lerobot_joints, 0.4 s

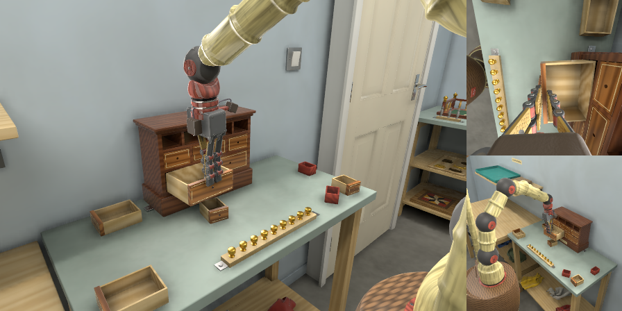R joints -27 8 28 87 -6 56 -80, 550 244 134, 6 -7 -100, 94 35 3, 10. Torso joints 93. Base. Camera -142 471 462, 86 -36 -35, -39 -92 0
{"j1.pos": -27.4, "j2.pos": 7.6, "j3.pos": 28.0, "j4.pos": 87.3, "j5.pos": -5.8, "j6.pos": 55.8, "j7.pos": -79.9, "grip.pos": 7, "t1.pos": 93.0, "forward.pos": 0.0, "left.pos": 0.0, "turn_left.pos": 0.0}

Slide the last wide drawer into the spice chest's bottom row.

{"j1.pos": -27.5, "j2.pos": 8.2, "j3.pos": 27.8, "j4.pos": 86.6, "j5.pos": -5.7, "j6.pos": 56.2, "j7.pos": -77.4, "grip.pos": 0, "t1.pos": 93.0, "forward.pos": 0.0, "left.pos": 0.0, "turn_left.pos": 0.0}
